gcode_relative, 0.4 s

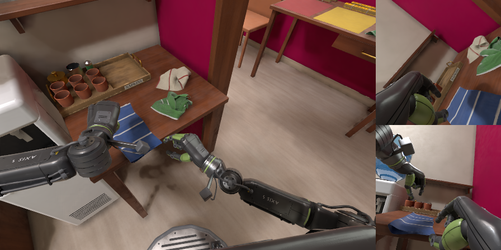R 403 12 30, 44 77 -47, 62 12 77, 13, tips 15 27 124, 15 67 125, 6 43 74, -10 40 66, -21 39 59. L 481 167 107, 53 19 -82, -85 14 -52, 15, tips 15 -26 124, 15 -68 125, 7 -44 74, -10 -40 66, -21 -39 60. Base. Head -8 52. Camera 95 -10 535, 61 -9 -79, -14 -99 0

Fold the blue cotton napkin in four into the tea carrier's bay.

T1 G91 G1 X-3.2 Y5.4 Z-6.6 A-5.0 B-13.5 C-1.3 S13.9
T2 G91 G1 X-60.4 Y-19.2 Z-15.6 A-3.8 B-8.7 C8.2 S17.5
T2 M100 (thumb) 0.2 1.0 0.0
